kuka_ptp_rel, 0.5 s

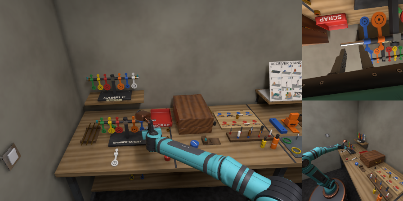R joints -15 -22 126 -75 38 82, 599 7 179, 85 -39 -35, 39 92 -8, 30. Base. Camera -215 454 939, 74 -42 -52, -51 -86 -4

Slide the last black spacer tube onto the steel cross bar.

PTP_REL {A1 12.90, A2 -3.15, A3 -1.27, A4 32.52, A5 -9.68, A6 -42.18}
